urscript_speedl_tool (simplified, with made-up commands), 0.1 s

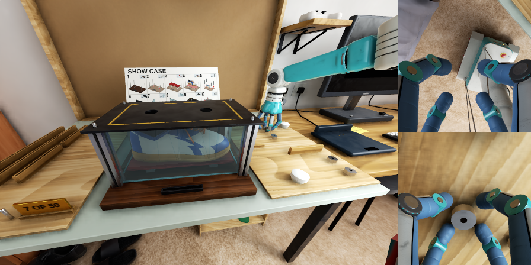R 310 276 554, 0 100 -1, -21 -1 -98, 36, tips 0 -25 123, 24 0 123, 0 25 123, -24 0 123. L -436 38 -22, 0 100 1, -10 -1 100, 40, tips 0 26 123, 26 0 123, 0 -27 124, -26 0 123. Base. Head -32 29. Camera 298, 0 48 88, 100 0 0

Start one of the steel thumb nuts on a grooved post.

right: speedl(in_tool([0.000, 0.000, 0.000, 0.00, 0.00, 0.00]), a=5)
right: rq_move(186)
right: set_thumb([0.000, 0.028, 0.006])
right: set_index([-0.022, 0.000, -0.001])
right: set_middle([0.000, -0.027, -0.001])
right: set_ring([0.022, 0.000, 0.000])
left: speedl(in_tool([0.000, 0.000, 0.000, 0.00, 0.00, 0.00]), a=5)
left: rq_move(174)
left: set_thumb([0.000, 0.000, 0.000])
left: set_index([0.000, 0.000, 0.000])
left: set_middle([0.000, 0.000, 0.000])
left: set_ring([0.000, 0.000, 0.000])
set_base([0.000, 0.000, 0.00])
set_head([0.00, 0.00])
